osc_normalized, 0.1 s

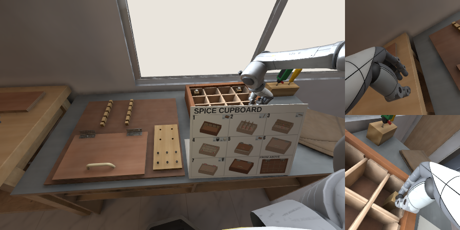R 557 -567 92, 0 0 -100, -13 -99 0, 4, tips 16 36 135, 17 62 136, 7 48 68, -11 45 61. L 567 530 223, 0 0 -100, -100 -8 0, 24, tips 15 -30 134, 26 -70 135, 6 -70 136, -11 -44 71. Base. Head -13 46. Camera 134 -19 585, 67 -16 -72, -23 -97 0

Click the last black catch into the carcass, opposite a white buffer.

[0.000, 0.000, 0.000, 0.000, 0.000, 0.000, 1.00, -0.003, -0.037, 0.012, -0.006, 0.033, 0.013, 0.000, -0.006, 0.005, 0.000, -0.007, 0.002, 0.000, 0.000, 0.000, 0.000, 0.000, 0.000, 0.53, 0.000, 0.000, 0.000, 0.000, 0.000, 0.000, 0.000, 0.000, 0.000, 0.000, 0.000, 0.000, 0.000, 0.000, 0.000, 0.000, 0.000]
